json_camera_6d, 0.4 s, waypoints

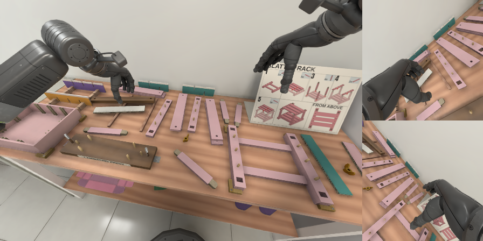R 252 -122 374, -3 70 71, -17 -71 69, 96, tips 15 -12 123, 21 106 124, 4 106 125, -13 107 122, -28 104 102. L -208 -97 494, -3 70 71, -24 68 -69, 58, tips 15 -10 124, 21 -83 125, 4 -83 125, -12 -84 122, -27 -86 109. Base. Camera 1261, 3 -70 -71
{"right": {"position": [0.252, -0.122, 0.374], "rotation": [-0.986, 0.099, -0.136, -0.166, -0.708, 0.687], "gripper": 0.096, "thumb": [0.015, -0.012, 0.123], "index": [0.021, 0.106, 0.124], "middle": [0.004, 0.106, 0.125], "ring": [-0.013, 0.107, 0.122], "little": [-0.028, 0.104, 0.102]}, "left": {"position": [-0.208, -0.097, 0.494], "rotation": [0.970, 0.193, -0.149, -0.242, 0.685, -0.687], "gripper": 0.058, "thumb": [0.015, -0.010, 0.124], "index": [0.021, -0.083, 0.125], "middle": [0.004, -0.083, 0.125], "ring": [-0.012, -0.084, 0.122], "little": [-0.027, -0.086, 0.109]}, "base": [0.000, 0.000, 0.000]}

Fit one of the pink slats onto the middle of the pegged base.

{"right": {"position": [0.251, -0.122, 0.374], "rotation": [-0.986, 0.099, -0.136, -0.166, -0.707, 0.687], "gripper": 0.096, "thumb": [0.015, -0.012, 0.123], "index": [0.021, 0.106, 0.124], "middle": [0.004, 0.106, 0.125], "ring": [-0.013, 0.107, 0.122], "little": [-0.028, 0.104, 0.102]}, "left": {"position": [-0.209, -0.097, 0.494], "rotation": [0.970, 0.193, -0.149, -0.242, 0.685, -0.687], "gripper": 0.058, "thumb": [0.015, -0.010, 0.124], "index": [0.021, -0.083, 0.125], "middle": [0.004, -0.083, 0.125], "ring": [-0.012, -0.085, 0.122], "little": [-0.027, -0.086, 0.110]}, "base": [0.003, -0.003, -0.093]}
